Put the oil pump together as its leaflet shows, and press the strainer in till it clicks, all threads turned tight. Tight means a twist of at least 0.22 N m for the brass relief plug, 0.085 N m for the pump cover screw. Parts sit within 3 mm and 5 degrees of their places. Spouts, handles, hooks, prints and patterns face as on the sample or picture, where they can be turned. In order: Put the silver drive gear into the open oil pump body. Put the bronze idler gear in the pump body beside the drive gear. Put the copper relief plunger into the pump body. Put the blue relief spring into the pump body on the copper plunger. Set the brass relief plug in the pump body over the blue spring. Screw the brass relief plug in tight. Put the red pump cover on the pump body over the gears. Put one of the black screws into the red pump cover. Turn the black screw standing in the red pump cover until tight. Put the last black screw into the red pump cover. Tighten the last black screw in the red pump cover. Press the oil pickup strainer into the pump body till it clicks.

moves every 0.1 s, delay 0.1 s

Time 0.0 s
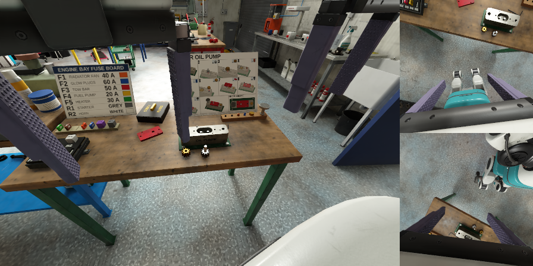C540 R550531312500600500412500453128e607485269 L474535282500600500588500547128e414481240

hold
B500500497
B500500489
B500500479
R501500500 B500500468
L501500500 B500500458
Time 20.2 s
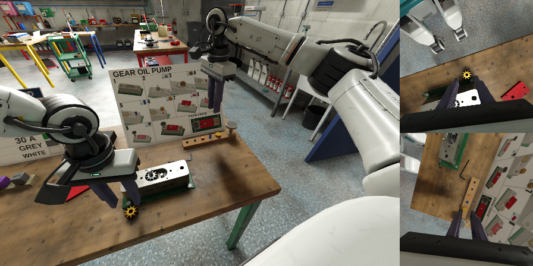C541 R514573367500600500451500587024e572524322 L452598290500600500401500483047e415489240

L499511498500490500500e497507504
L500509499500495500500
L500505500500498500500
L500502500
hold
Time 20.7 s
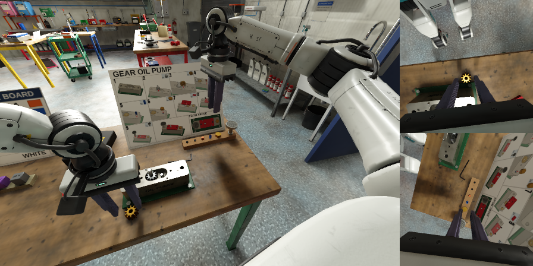C541 R514573367500600500451500587024e572524322 L452604289500600500406500467047e413492242

hold
hold
L500504500
L500508501e496508505
L500511501500499500500e494512506
L500512501e495511505
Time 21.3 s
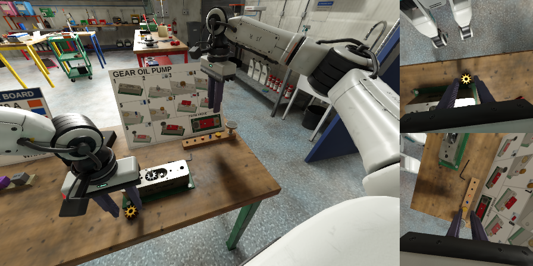C541 R514573367500600500451500587024e572524322 L452606289500600500406500467047e412494243

L500510500
L500507500
L500504500
hold
hold
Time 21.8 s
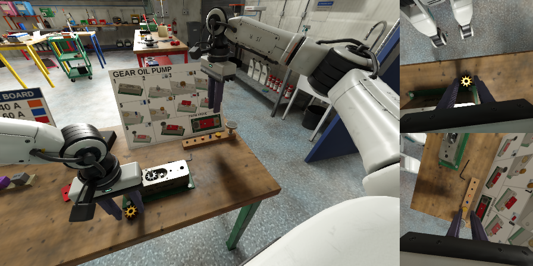C541 R514573367500600500451500587024e572524322 L452611289500600500406500466047e411497245

L500500500500500500460
L500500500500500500460
L500500500500500500460
hold
L500500500500500500460
L500500500500500500490
L500500500500500500490
L500500500500500500490
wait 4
L500494500
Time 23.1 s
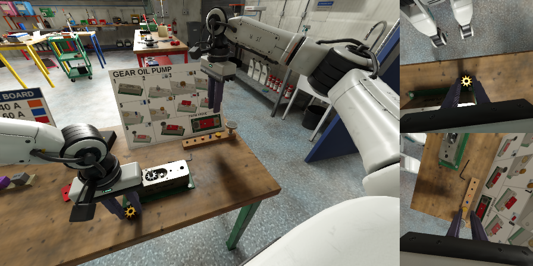C541 R514573367500600500451500587024e572524322 L452611289500600500406500466034e411497245

L500487500
L500480500500496500500
L500474500500492500500
L500470500500487500500
L500468500500483500500
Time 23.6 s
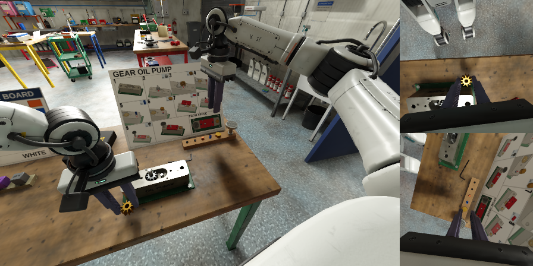C541 R514573367500600500451500587024e572524322 L452600289500600500409500458034e411493241

L500467500499482500500
L501467501499482500500
L504470506500481500500
L508474511500481500500
L513483518500482500500
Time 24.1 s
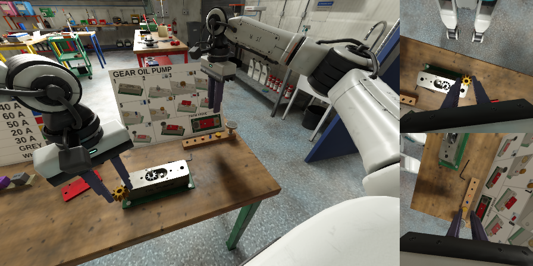C541 R514573367500600500451500587024e572524322 L453583291500600500430500429034e413485235

L517493524500482500500
L520498526500482500500
L520500526500482501500
L520501526501482500500
L519502526501482500500
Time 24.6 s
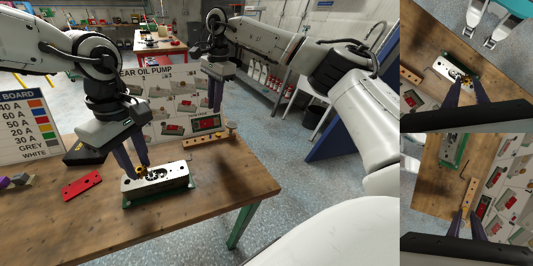C541 R514573367500600500451500587024e572524322 L463580304500600499459499409034e426485243

L517509523501482500500e518514519
L514517519501482500500e509520519
L508522512500483500500e501520515
L503524504500486500500e496517511
L500520501501490500500e494512506
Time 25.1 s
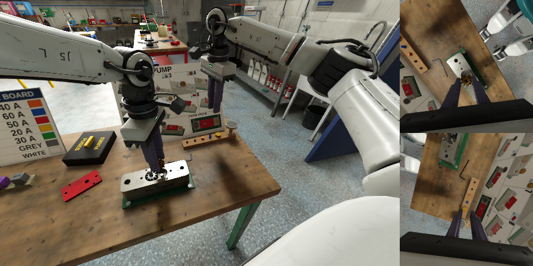C541 R514574367500600500451500587024e572524322 L470588314500600499492499400034e434494253

L500514500501495500500e495509504
L500507500500498500500e497505502
Le499501500
hold
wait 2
L500501500
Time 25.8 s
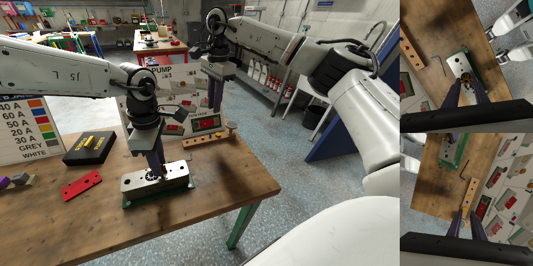C541 R514573367500600500451500587024e572524322 L470593314500600500499500400034e432498255

L500503500500498500500
L500504500
L500504500
L500505500
L500505500
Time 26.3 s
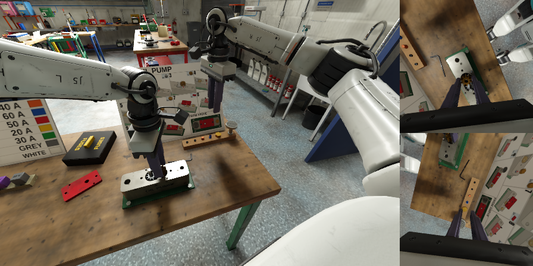C541 R514573367500600500451500587024e572524322 L470595314500600500501500400034e432499256

L500505500
L500505500
L500505500
L500504500
L500503500e496504501
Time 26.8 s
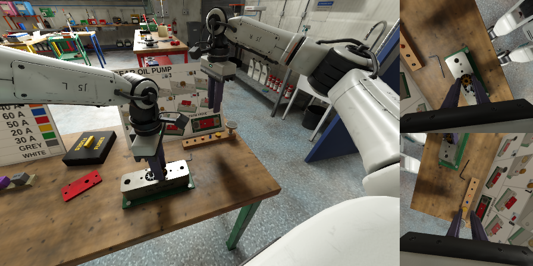C541 R514573367500600500451500587024e572524322 L470598314500600500501500400034e433500257

hold
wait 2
L500500500500500500510
L500500500500500500508
hold
hold
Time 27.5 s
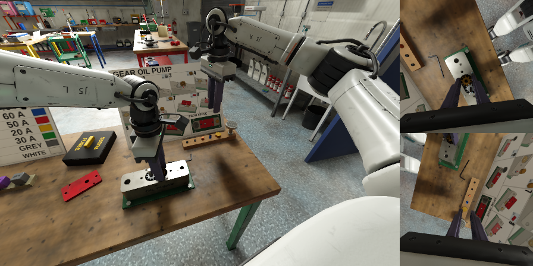C541 R514574367500600500451500587024e572524322 L470599314500600500501500400037e432501257

hold
hold
R497505499500501500500 L496495500
R494511499500503500500 L490491499500499500510
R490519498500504500500 L479491499500495500500
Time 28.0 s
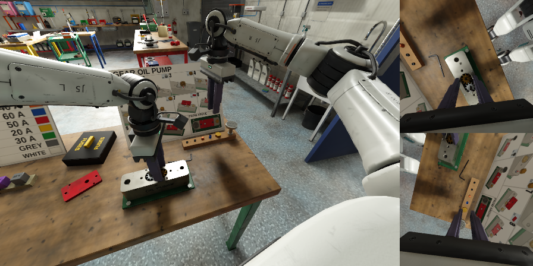C541 R513575366500600500452500588024e572525322 L469597314500600500501500400042e431501257

R487526496500506500500 L468494499500491500523
R485533495500508500500 L459497499500488500500
R485537495500508500500 L453499498500486500534
R487536496500507500500 L451500498500485500500e467507488
R491531497500506500500 L451500499500485500500e466512488
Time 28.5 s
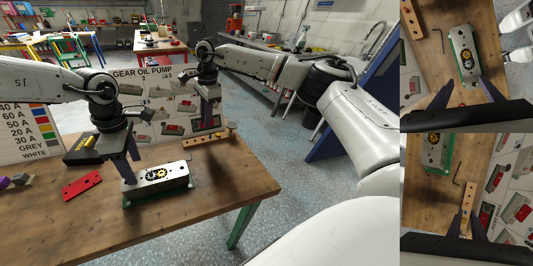C541 R506592364500600500464500593024e569531324 L448595313500600501522501402076e420498251

R495523499500505500500 L451500499499485500500e469512487
R498514500500503501500 L451500498499485500500e472512487
R500507500 L451500498500485500500e476510487
R500502500500501500500 L452501499500486501500e478513487
R500499500 L453505499500486501500e481514490
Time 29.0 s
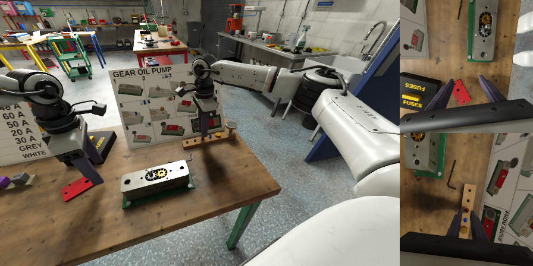C541 R504601364500600499470500595024e568536324 L421595312501600500549500413076e403505244

L455510499500485500500
L465518499500487500500
L477525499500489501500e490520499
L488523499500492501500e492519501
L496516500
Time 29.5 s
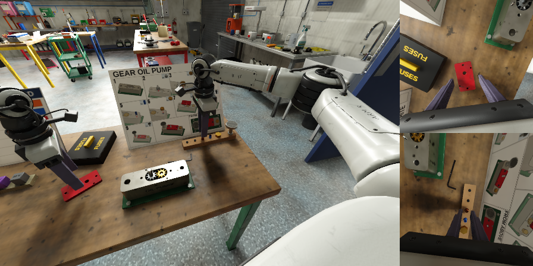C541 R504601364500600499470500596024e568536324 L402604312500600500569499427076e395514240

L500508501
hold
L500500500500499500500
hold
hold
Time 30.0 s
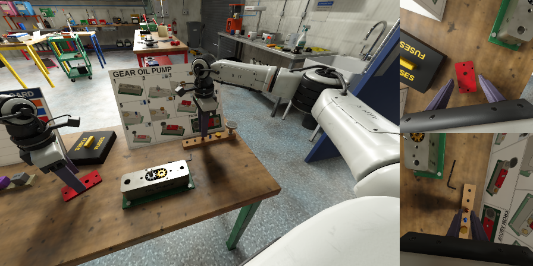C541 R504601364500600499470500595024e568536324 L402607312500600500570500429076e394517241

R500505500
R499509500
R499512501
R499512501
R500511500
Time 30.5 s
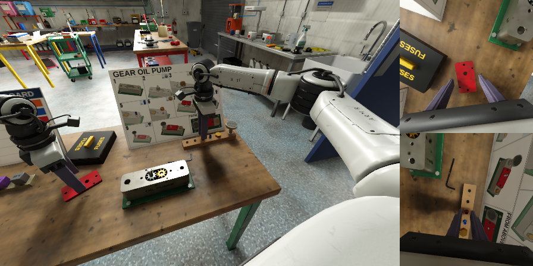C541 R504605364500600499470501596024e568537324 L402607312500600500570500429076e394517241

R500508500
hold
hold
R500500500501500500476
hold
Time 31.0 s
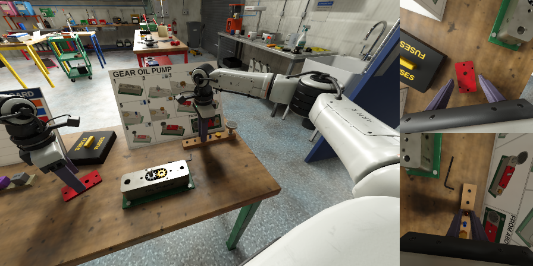C541 R504608364500600500470500595024e567539324 L402607312500600500570500429076e394517241

R500500500500500500500
hold
hold
hold
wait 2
R500494500
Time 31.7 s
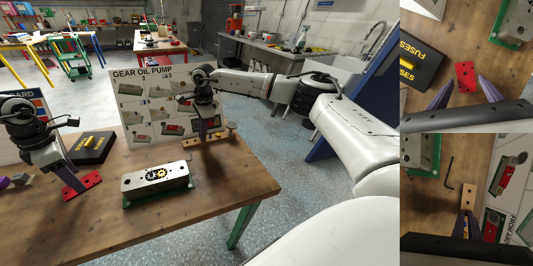C541 R504608364500600500470500595010e568539324 L402607312500600500570500429076e394517241

R500487499
R499477496
R496471490
R491471477
R486475464e502487499
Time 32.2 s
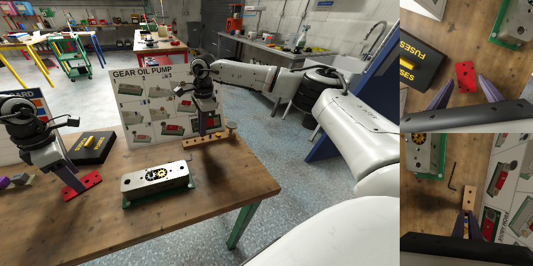C541 R503599362500600500470500595010e568535324 L402607312500600500570500429076e394517241

R483485456e501489499
R481496452
R480500450
R481500451
R482501455
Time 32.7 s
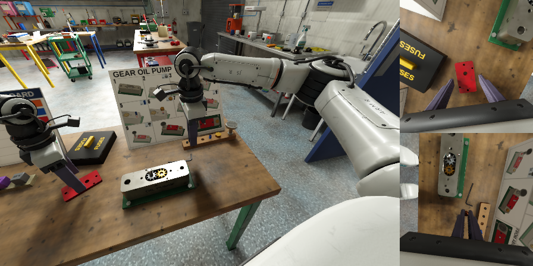C541 R493592338500600501470499596010e567531324 L402607312500600500570500429076e394517241

R484503461
R489505472
R494506483
R497504492
hold
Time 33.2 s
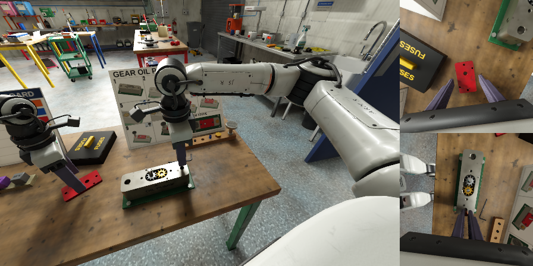C541 R486594319500600500470500596010e561531325 L402607312500600500570500429076e394517241

R500500500
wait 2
R500501500
R499503501
R499504501
R500504500
